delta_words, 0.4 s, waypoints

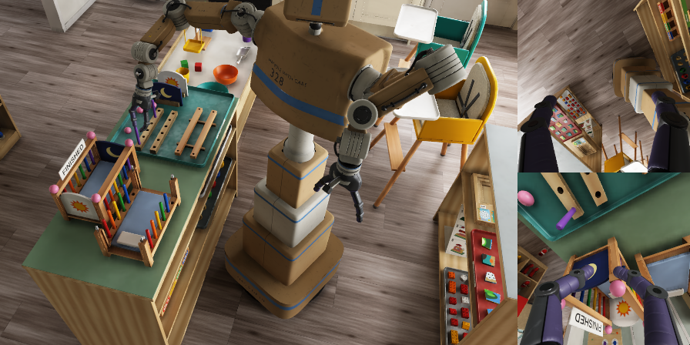R -435 1237 1289, -23 94 -25, 72 0 -69, 26, tips 0 -22 146, 0 21 146. L 256 984 741, 0 100 0, -72 0 69, 126, tips 0 75 146, 0 -74 147. Base. Camera 1439, 3 76 65, 100 -4 0

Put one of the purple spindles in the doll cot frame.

R left 36 down 4 away 77 tipaway 0 close 1t500500500i500500500 L right 0 tipaway 0 B500500500
